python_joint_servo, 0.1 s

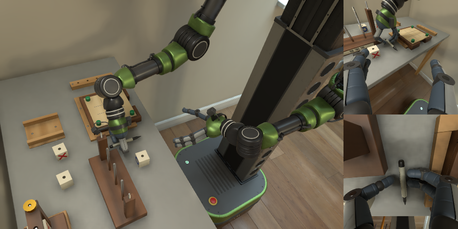R joints -8 21 67 42 -82 96, 587 -70 802, 0 4 -100, -3 -100 -4, 24, tips 0 -21 129, 12 20 130, -12 19 130. L joints -4 -27 112 74 -79 12, 387 14 909, 69 -62 -38, -67 -74 0, 126, tips 0 75 145, 12 -74 147, -12 -74 147. Torso joints 671. Base. Camera 773 447 1619, -40 -52 -75, -86 50 11
right.servo_j([-0.141, 0.361, 1.169, 0.734, -1.425, 1.673])
right.gripper.move(0.024)
right.move_thumb(0.000, -0.021, 0.129)
right.move_index(0.012, 0.020, 0.130)
right.move_middle(-0.012, 0.019, 0.130)
left.servo_j([-0.078, -0.475, 1.954, 1.291, -1.372, 0.217])
left.gripper.move(0.126)
left.move_thumb(0.000, 0.075, 0.145)
left.move_index(0.012, -0.074, 0.147)
left.move_middle(-0.012, -0.074, 0.147)
torso.move(0.671)
base.move(0.000, 0.000, 0.000)

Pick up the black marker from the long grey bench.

right.servo_j([-0.140, 0.362, 1.152, 0.735, -1.413, 1.661])
right.move_thumb(0.000, -0.021, 0.130)
